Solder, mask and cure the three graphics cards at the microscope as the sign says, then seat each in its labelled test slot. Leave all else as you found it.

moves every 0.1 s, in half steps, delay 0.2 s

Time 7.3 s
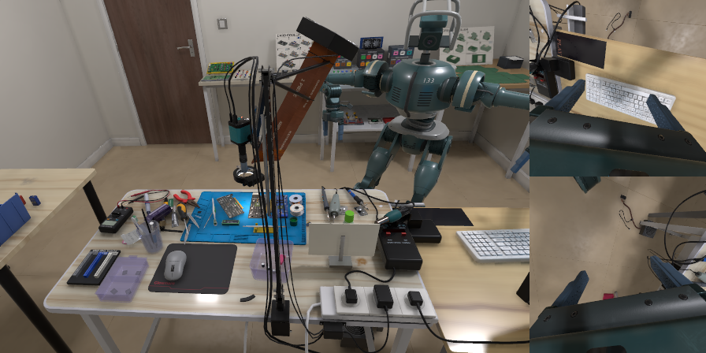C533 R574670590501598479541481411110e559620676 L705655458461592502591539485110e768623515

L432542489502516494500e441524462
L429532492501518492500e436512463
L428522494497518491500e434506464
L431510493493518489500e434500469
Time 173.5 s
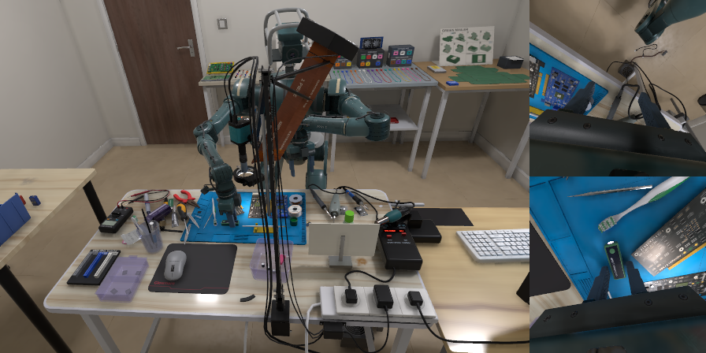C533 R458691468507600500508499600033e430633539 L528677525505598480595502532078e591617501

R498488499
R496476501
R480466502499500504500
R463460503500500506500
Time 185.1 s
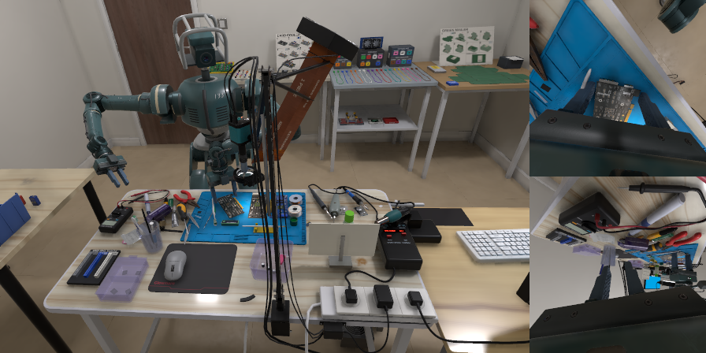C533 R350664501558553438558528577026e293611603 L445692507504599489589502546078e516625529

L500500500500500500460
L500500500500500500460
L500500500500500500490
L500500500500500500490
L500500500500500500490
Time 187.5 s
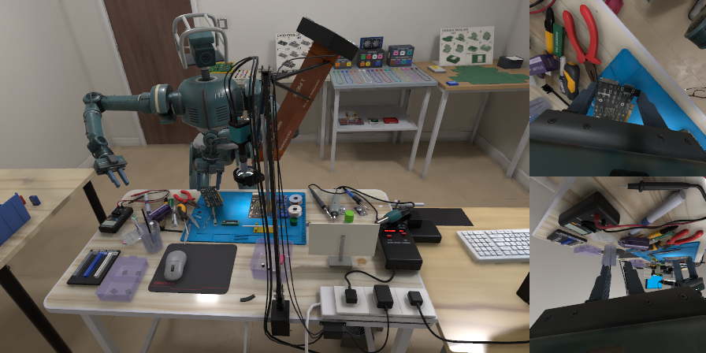C533 R351663500557553437562523575026e293612601 L422678509470593479587536534071e512626527

R535486482526530472500 L425470486490508532500e478518495
R535488482528532471500 L426472487488508530500e477514495
R535486482531536470500 L430472490489508528500e474520496
R538484479531538470500e504544461 L434474490489508528500e475522498
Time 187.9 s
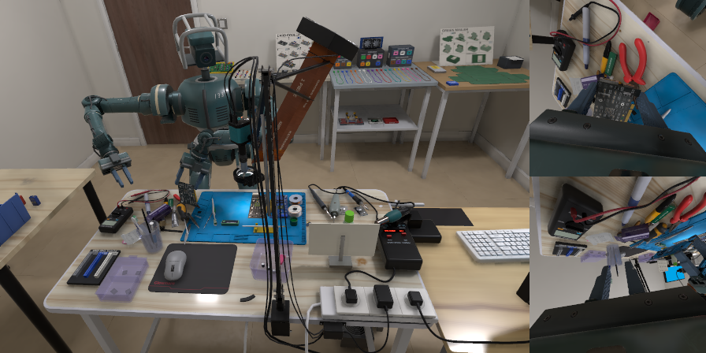C533 R358661497553555436578497562026e293617596 L403671507445580474576560523071e507630526

R547484479532538464500e509560452 L444478491490508524500
R556486482537536457500 L456482494494506519500
R566486490533526456500 L476490497496502511500
R572492498523514459500
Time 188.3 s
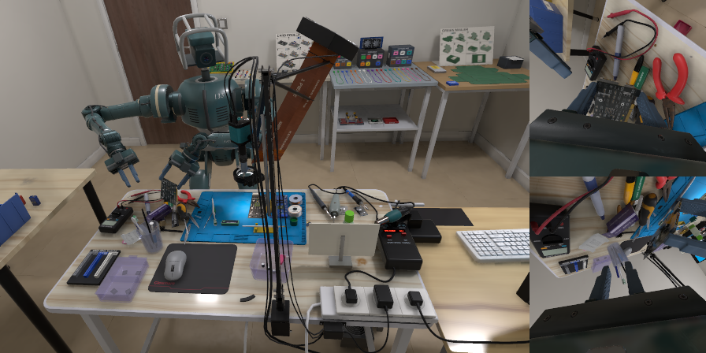C533 R368657492549559436587464534026e295629585 L389665505430566473565575514071e502634526

R560496504515506467500 L500498500
R539498504509502478500
R520498502504500489500
R508500502501500496500
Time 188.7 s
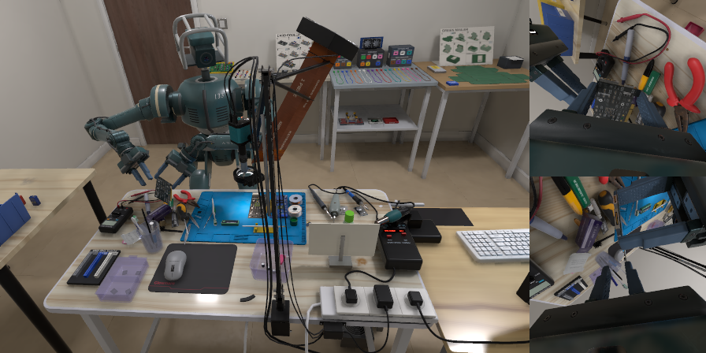C533 R381656492559555440576437517026e298637579 L387664504427563472562577513071e502635526

hold
hold
R504504495500500500496
R511510491
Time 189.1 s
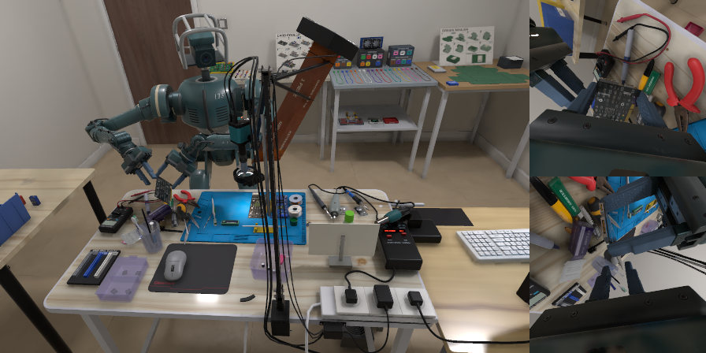C533 R383655492560554441574435516026e298637579 L387664504427563472562577513071e502635526

R519518485500498500500
R527522481
R528522479
R523518480
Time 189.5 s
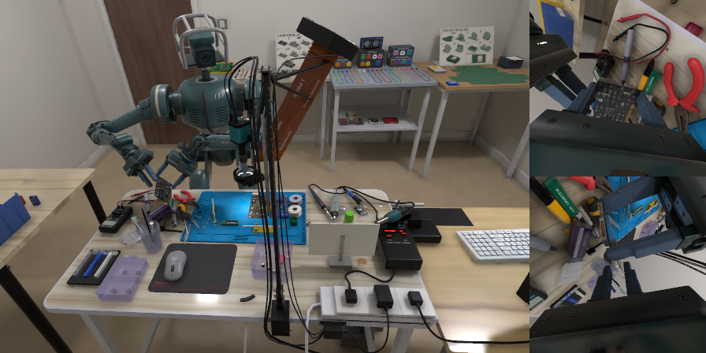C533 R386658490561554442574435517022e301642574 L387664504427563472562577513071e502635526

R515514486
R511510493
R504504495
hold
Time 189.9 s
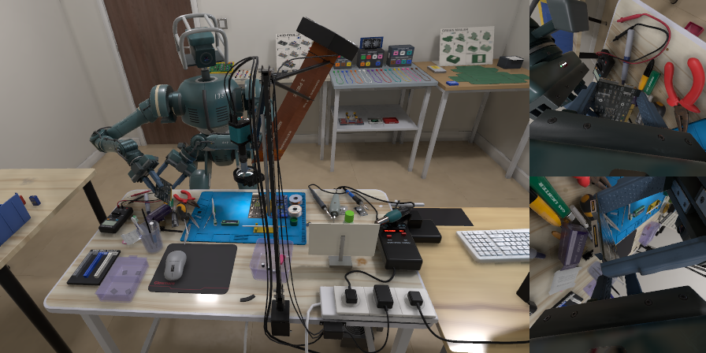C533 R391662486561554442574435517022e304647570 L387664504427563472562577513071e502635526

R500500500
R500500500500500500478
hold
hold
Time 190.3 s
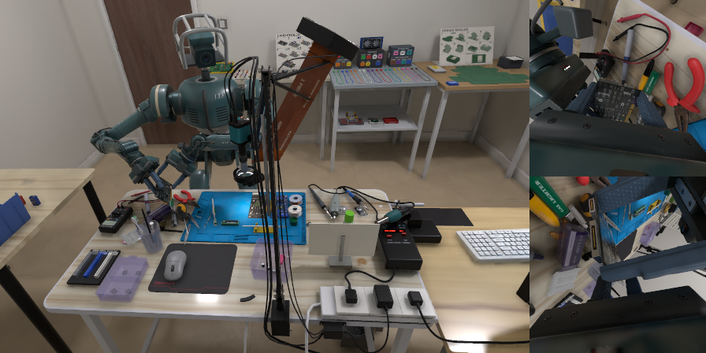C533 R391662486561554441574435517021e304647570 L387664504427563472562577513071e502635526

hold
hold
hold
hold
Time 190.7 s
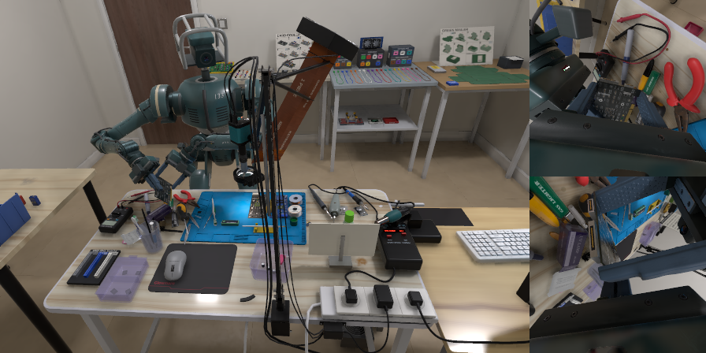C533 R391662486561554441574435517002e305647570 L387664504428563472563577513071e502634526

hold
L500500500500500500514
hold
hold
hold
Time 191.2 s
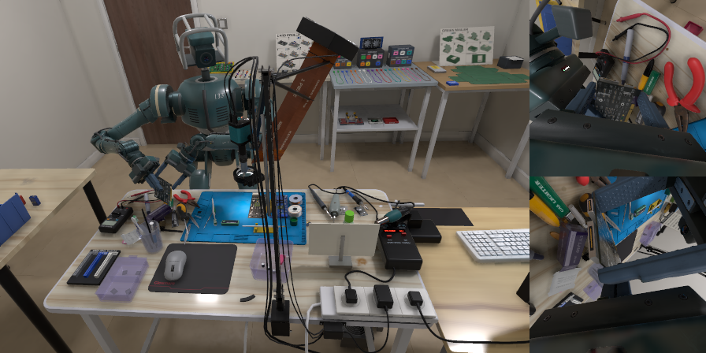C533 R391662486561554441574435517002e305647570 L387664504428564472563577513083e502634526

hold
hold
L506494502
L515486505
R494500500498500506500 L532476512
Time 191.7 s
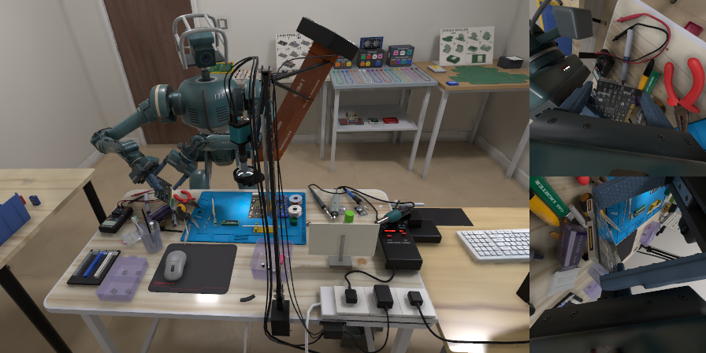C533 R391662486561554441574435517002e304647570 L388664504428563472563577513085e502634526

R482502496495500517500 L551468518501502498500
R467504492487500536500 L569474522501504490500
R446506485479500554500 L586496521503506478500e558460516
R430504482474500567500 L600520521504510468500e558460521
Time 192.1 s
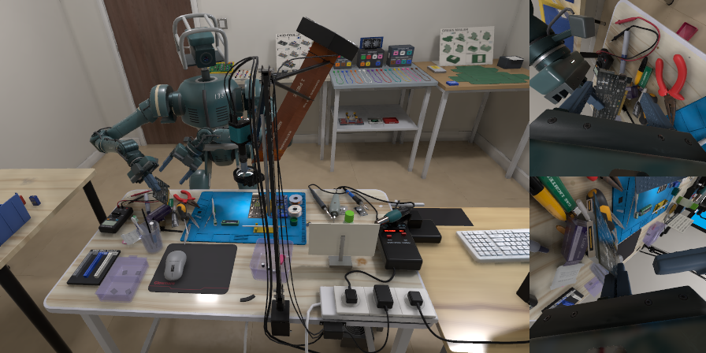C533 R387663485553559438582447520002e304645569 L399658508430566473565575513085e512630528

R424502480473500573500 L610538523505512459500e553464523
R421504471479504567500 L617548522504514455500e551468525
R415506456487512548500 L619548521504514455500
R411508436497522524500 L620542517505512459485
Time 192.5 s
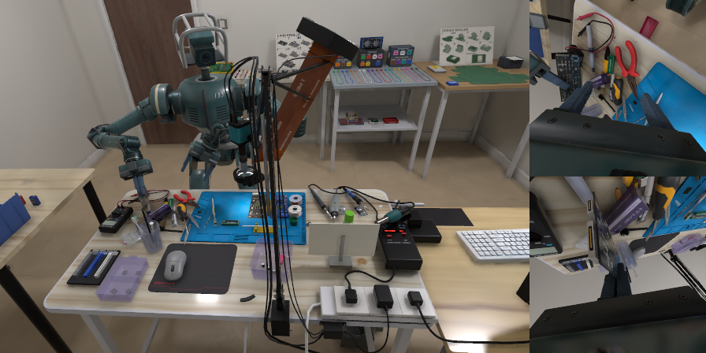C533 R371664480520564426597499525002e303641568 L422665513449584480584553508085e525622533

R407508418506530502500 L621534515503510465500
R407512410509534490500 L624528512503508471500
R414514408511534485500e527502454 L623522510503508476500e566488563
R433514407509526486500 L623518510502506480500e564486569
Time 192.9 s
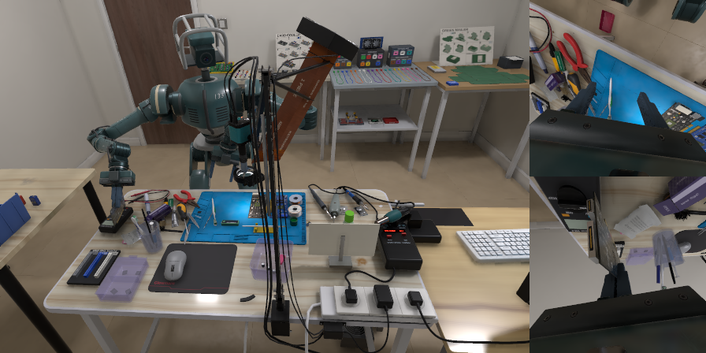C533 R350666462499567426600507505002e306643563 L449673516471594484596530502070e538620543

R456514406505518491500 L623518510502506482500
R477514409502510494500 L619518509504506482500
R489514410 L614518505504504482500
R494514412 L601520492501504484500
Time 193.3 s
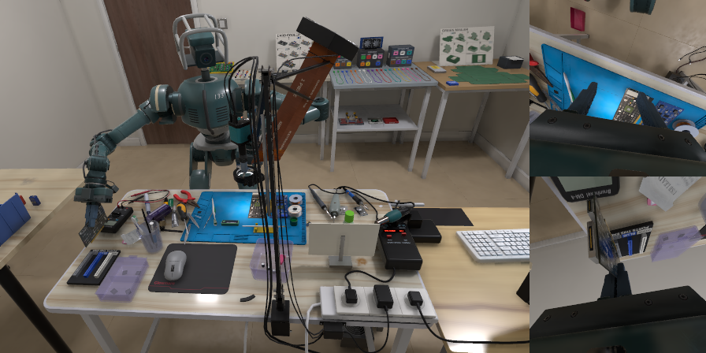C533 R339669442494571430600500491002e316643550 L476677518484598487599516497070e551618559

R498514415 L584524481500504485500
R497510430 L570526472502502488500
R499508451500500500500 L557524466501502490500
R501504471 L543520470501502492500
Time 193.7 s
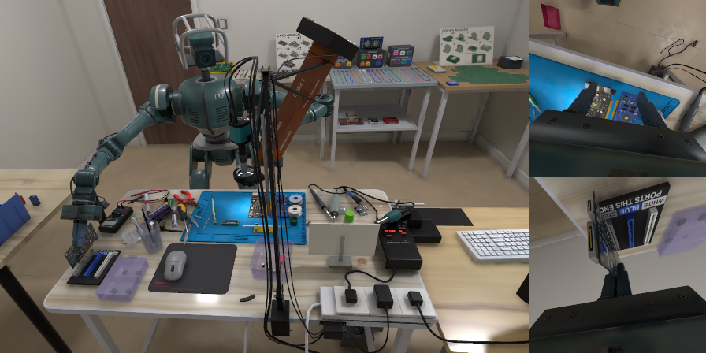C533 R338672424494571430600500491002e330641537 L495682514494599488600505495070e556620569

L530514478
L517508486499500497500
hold
hold
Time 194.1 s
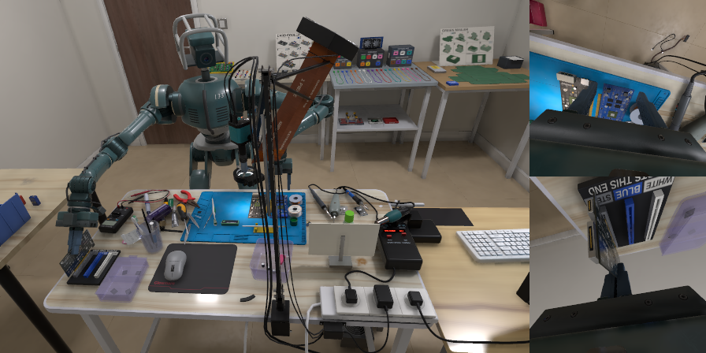C533 R338673420494571430600500491002e334639534 L502685509498599488600501494070e556620569

L500500500
hold
R501500498 L501504496502500501500
R501500496499500502500 L499510489504500499500e493496483
R501502496499500504500 L498518487507500498500e489496475
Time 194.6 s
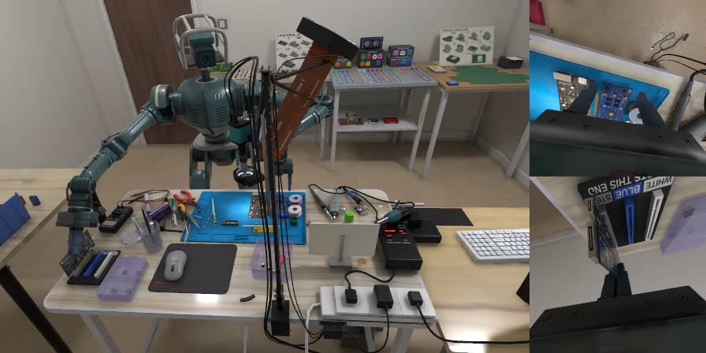C533 R338673420494571430600500491002e335639534 L503686509498599489600501494070e556620568

R499504497 L499524485507500498500
R500506500 L499524489504500499500
R500506500 L499518496
R499506502 L500510500
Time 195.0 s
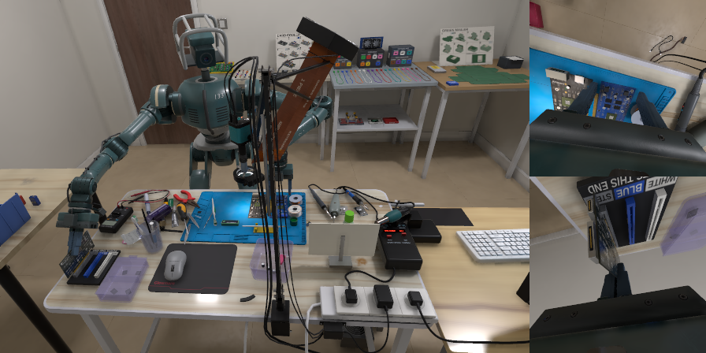C533 R338674419492570429600501490002e335640533 L502690506499600493600500494070e553621563

R499506502 L500504500
R500504500
hold
hold
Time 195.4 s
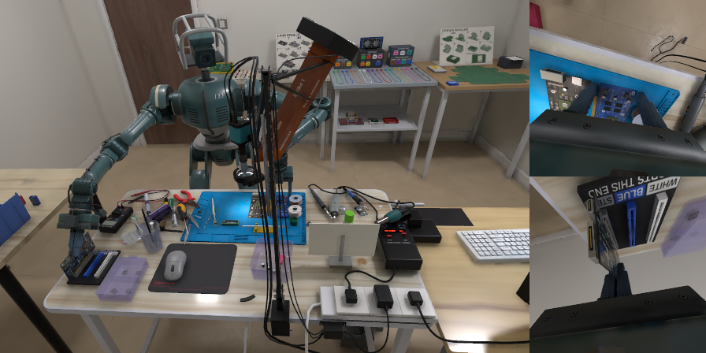C533 R338675420492570429600501490002e335640533 L502692506499600493600500494070e553621563

R500508500502500501500 L500502500500500500460
R502516501504500499500 L500502500500500500460
R501524503504500499500 L500502500502500501460
R501534504506500500500 L501500498502500501490
R501544504509500499500 L501498498502500507490
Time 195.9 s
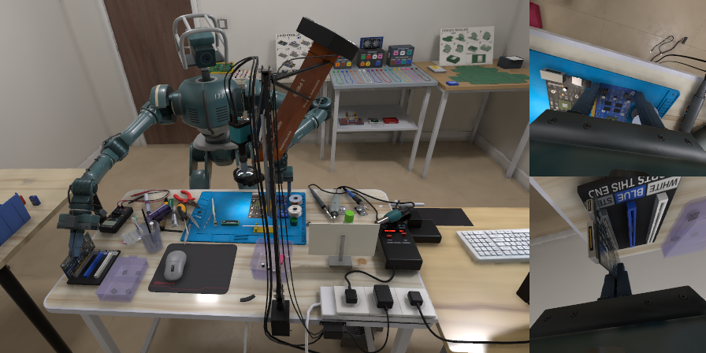C533 R338675420492571430600501490002e336640533 L502692506499600493600500494064e553621563

R500546506 L498496499500500513490
R502556507509500499500 L491496501501500515500
R502558507511500497500 L482494505501500515500
R502560507 L476490509
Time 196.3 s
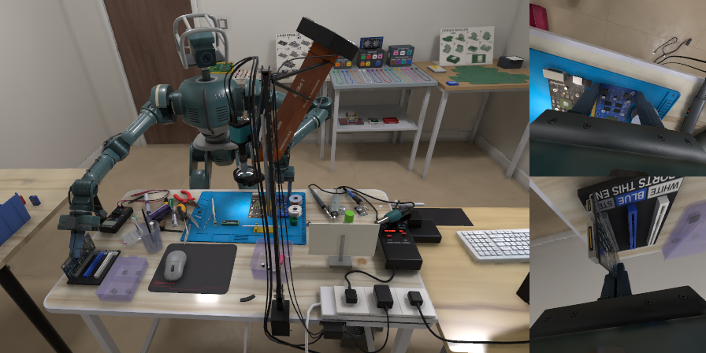C533 R338676420492571430600502490002e337641533 L502691506493600494600507493063e554621565

L474486515
L481480513
L489480509
L495488503
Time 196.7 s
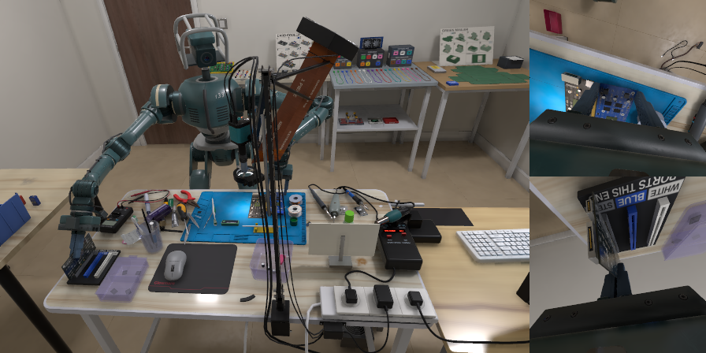C533 R338676420492571430599502490002e337641533 L497688510487599494599512493063e555621566

hold
hold
hold
hold
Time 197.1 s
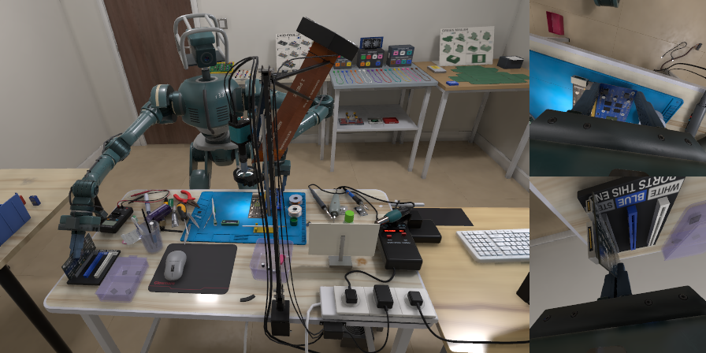C533 R338676420492571430599502490002e337641533 L497686511487599494599512494063e555620567

L497502495
L496504492
L497504491
hold
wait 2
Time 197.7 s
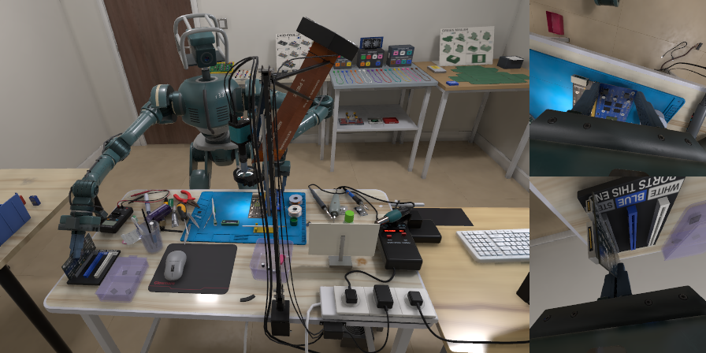C533 R338676420492571430599502490002e337641533 L497686510487599494599512494063e555621566

R500550506511500499500
R501540504509500499500
R501522503505500497500
R500506500501500498500
R500500500
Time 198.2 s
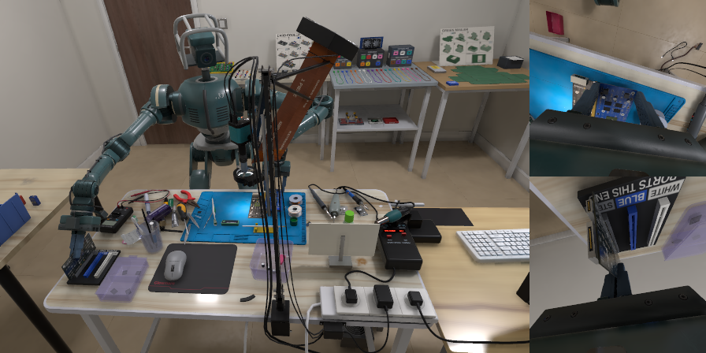C533 R338677420492571430599502490002e336641533 L496686510487599494599512494063e555621566

R501496498
hold
hold
L485496508496512499500
R500494500500500500519 L465490518492526498500
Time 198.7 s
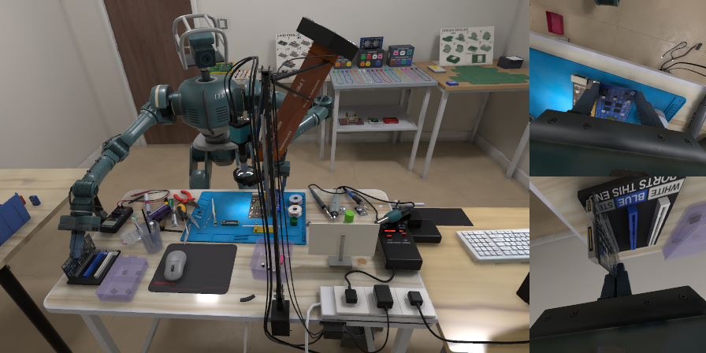C533 R338677420492571430599502490002e336641533 L496686510487599494599512494063e555621566

L438482529487542494500
R499496502 L417476537483556493500
R501488504 L401474534478564491500e467488445
R500472513e478490510 L396474524475566488500
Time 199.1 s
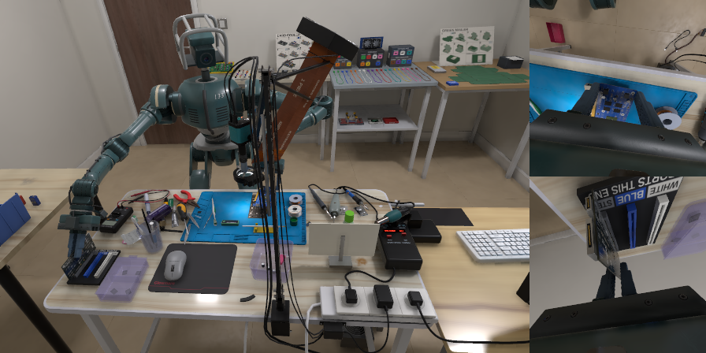C533 R338676420492570430600502490020e336641533 L486683515489599490595507469063e553620562

R502460532 L391476507471566486500
R503458556 L387480491468564488500
R504468581 L388480481466560487500
R507476603498500499505 L392480476466558487500e414486428
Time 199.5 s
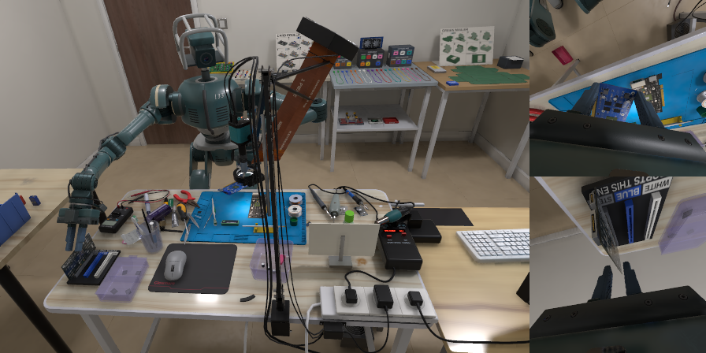C533 R339669425492571430599502490021e327640539 L463677518490596475567488427063e539618544

R519484617502490494500 L395478467464560488500e413480443
R536488623506478487500e427492586 L396474456462562488500e420478454
R559488619511460478500e436480582 L397470446462564488500e429478465
R581488616516444469500 L400468439462564488500e441480475
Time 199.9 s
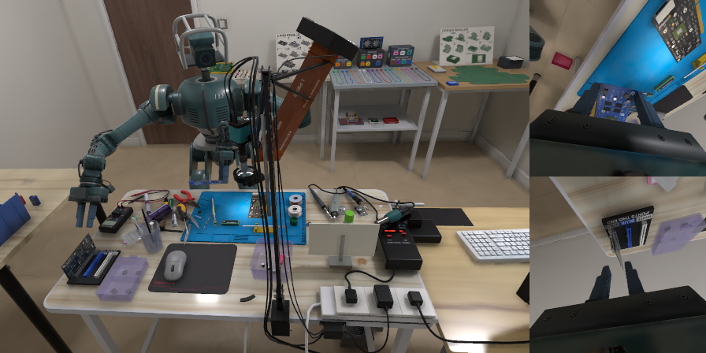C533 R342664448497571430600499495026e310641556 L439673512483588455526460412063e520613530

R593488616518434464500 L407470437462562486500e449478482
R599484618519428460500 L412472440464560487500
R600480609520430458500 L429476452471548491500
R597480598522434457500 L454484466480532496500
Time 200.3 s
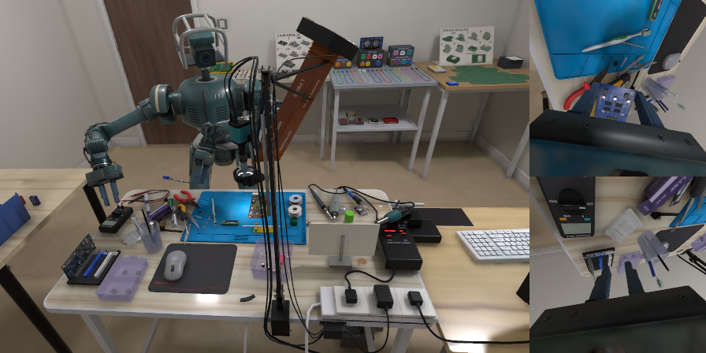C533 R359661475541574447590475535026e301637570 L417666499467576443479436426063e507609526

R592484573526442458500 L478492483490516499500
R584488548528452459500 L494498494
R567492528525466466500
R544496514517478478500
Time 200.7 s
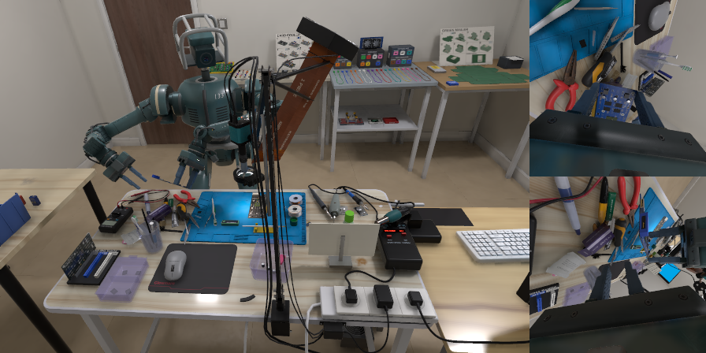C533 R379657494579561488554442561026e305644565 L407663494458570442463428441063e504608525

R523498507510488488500
hold
hold
R501500498
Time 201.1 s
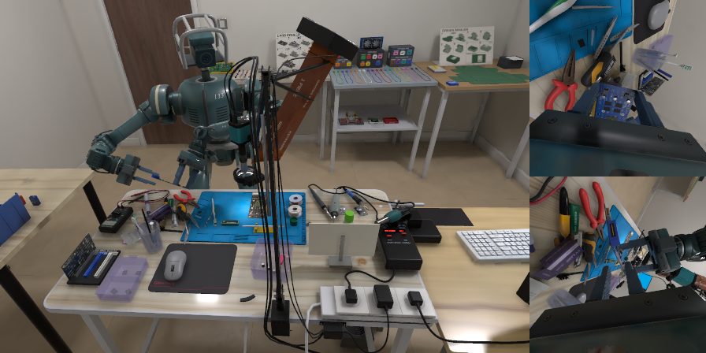C533 R387656497587549506536429560026e310647561 L408663494458570442463428441063e504608525

hold
L502498501
L503498503
L501498504500502500500
L499498502
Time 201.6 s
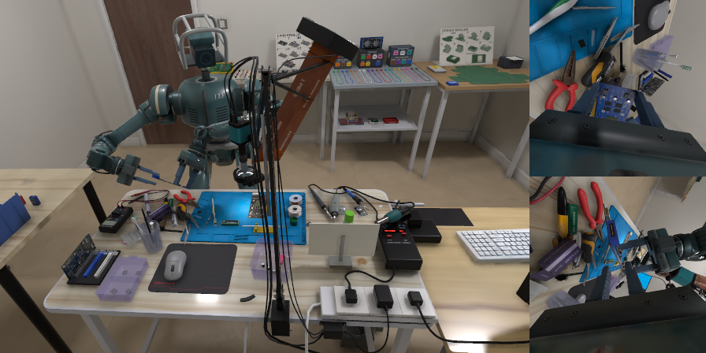C533 R387656497587549506536429560026e310647560 L408663494458570442463428441063e504608525

hold
hold
R508504501500500500497
R516508501
R529514503500502500500
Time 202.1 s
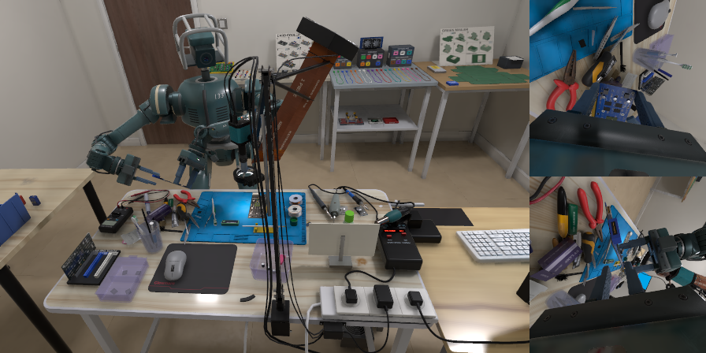C533 R388656497587549506536429560026e310648560 L408663494458570442462428441063e505608525

R536518505
R538518506
R535518503501500503500
R525514502
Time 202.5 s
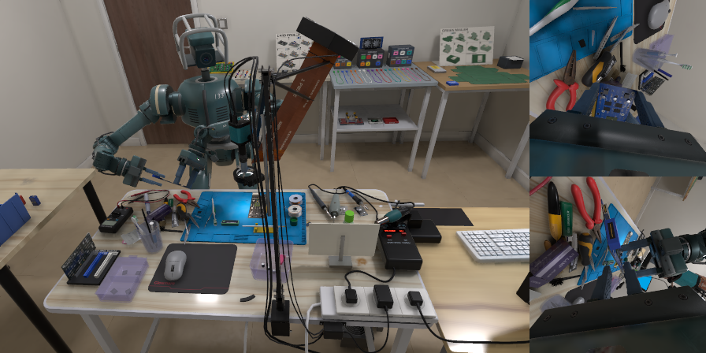C533 R394659498587549505536429560023e312650559 L408663494458570442462428441063e504608525

R515508500
R506504500
hold
R500500500
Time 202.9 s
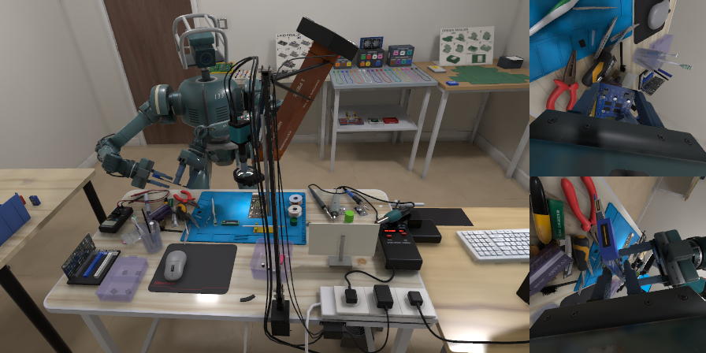C533 R399662498586550506537429560023e314651558 L408663494458570442462428441063e504608525

R500500500500500500478
hold
hold
hold
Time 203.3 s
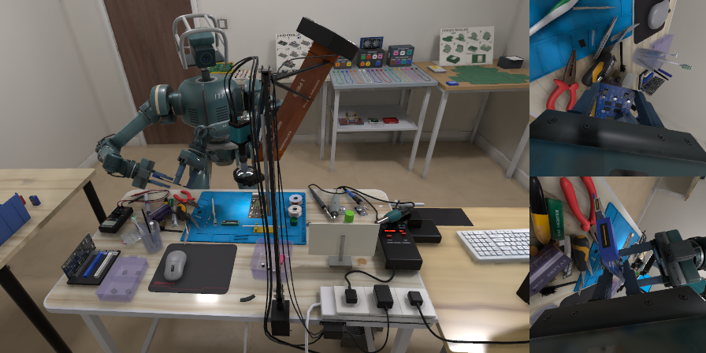C533 R399662498586550506537429560011e314651558 L408663494458570442462428441063e504608525

hold
L500500500500500500460
L500500500500500500460
L500500500500500500460
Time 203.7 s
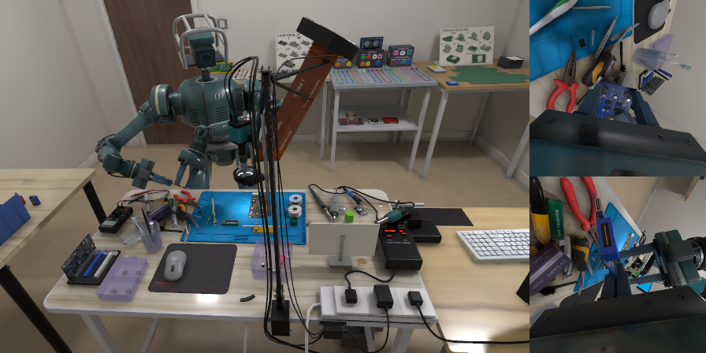C533 R399662498587550506537429560002e314652558 L408663494458570442463428441049e505608525

L497498501500500500490
R502500501500500500500 L497498501500500500490
L498498499500500500490
hold
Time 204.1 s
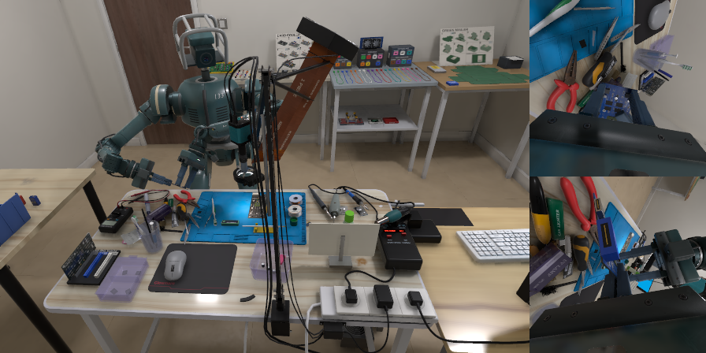C533 R399662498587550505537429560002e313651558 L408663494458570442462429441043e504608525

R500500500 L500500500500500500510
L505494506
L510484514
R493500496494504505500 L519470525502498501500
R483502488488512513500 L530462537503494503500
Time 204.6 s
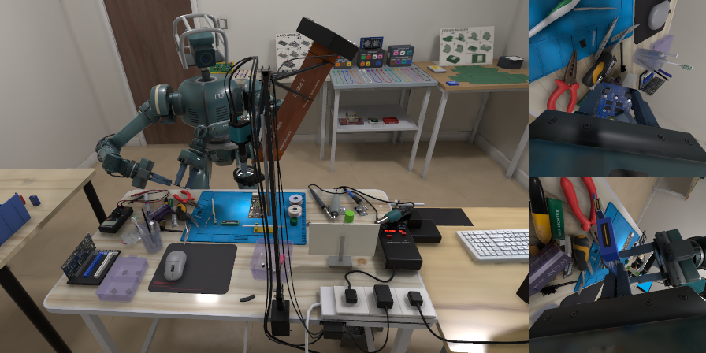C533 R399662498587550505537429560002e313651558 L409662495458570442462429441053e506607526

R465504478478524524500 L538470537506480506490
R448508467468536536500 L544490533513464511500
R435508460461542542500 L548512528520450517500
R429504459458546545500 L552530523525438521500
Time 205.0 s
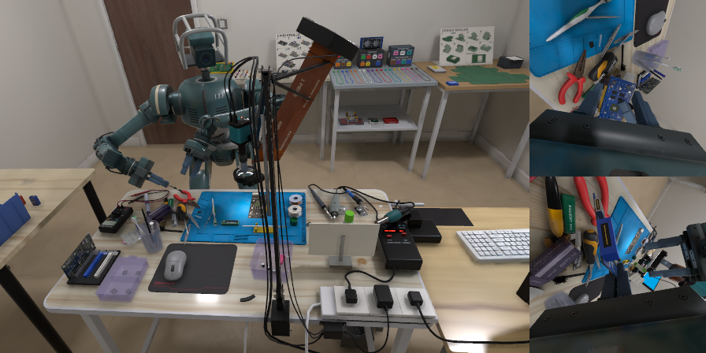C533 R393663494578561487555443562002e308646563 L416655502462571441472430434045e511604528

R427502460455546549500 L552540521527432521500e503528497
R425500459455546549500 L552540521526432523500
R423496450462546540500 L554540521526432523500
R423498438474548529500 L556540522526432523497
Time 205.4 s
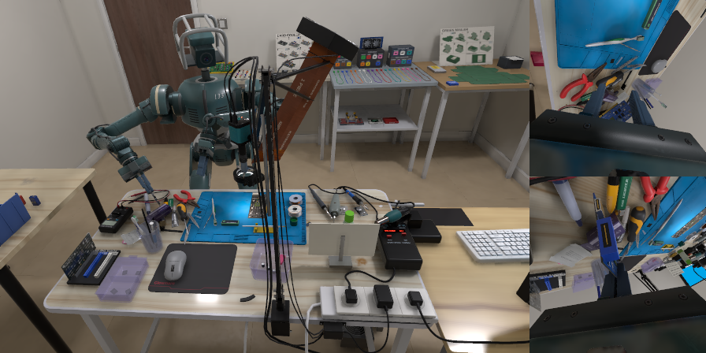C533 R378665485542571443587488548002e302640569 L427662508478578441518444419043e513611528

R422502421489546513500 L566538523527434521497
R423506404503544499500 L579534523525436521497
R430510396508540488500 L595530524523438520497e580520544
R437512394511536485500 L608526524523440520500
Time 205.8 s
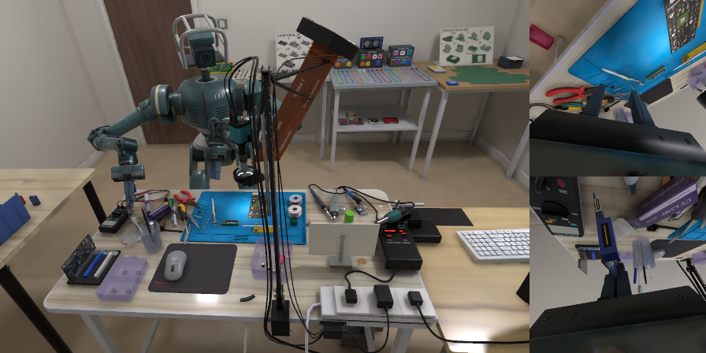C533 R361665470506565425598509516002e307644562 L441670512492587451565467432043e522620532

R452512399510526488500 L607524519524444518500
R472512405506514494500e553494439 L603526514522448517500
R485514409501508496500e554490444 L585528502519454514500
R491514411 L565530487515462513500
